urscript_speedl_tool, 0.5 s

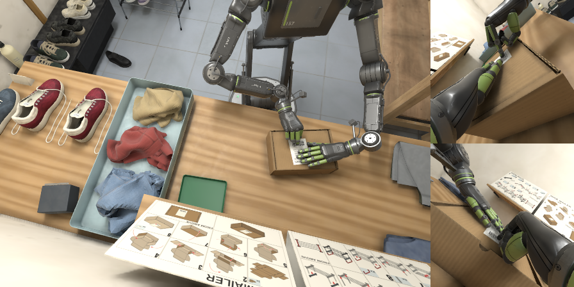R 338 982 365, 20 74 -65, 21 -68 -71, 0, tips 21 44 81, 17 49 125, 6 43 74, -10 40 66, -22 39 60. L 430 1034 310, -32 94 -15, 94 33 5, 30, tips 56 -104 74, 26 -145 95, 5 -154 102, -18 -145 97, -40 -123 85. Base. Camera 1078, -1 94 34, 100 1 0

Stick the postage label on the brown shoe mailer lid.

speedl(in_tool([-0.001, 0.000, 0.001, 0.00, 0.00, 0.00]), a=5) # right
rq_move(255) # right
set_thumb([0.000, 0.000, 0.000]) # right
set_index([0.001, -0.002, 0.000]) # right
set_middle([0.000, 0.000, 0.000]) # right
set_ring([0.000, 0.000, 0.000]) # right
set_little([0.000, 0.000, 0.000]) # right
speedl(in_tool([-0.003, 0.016, -0.005, -0.03, 0.01, -0.02]), a=5) # left
rq_move(174) # left
set_thumb([0.000, 0.001, 0.000]) # left
set_index([0.000, 0.005, 0.013]) # left
set_middle([-0.001, -0.002, -0.006]) # left
set_ring([0.000, 0.000, 0.000]) # left
set_little([0.000, 0.000, 0.000]) # left
set_base([0.000, 0.000, 0.000])
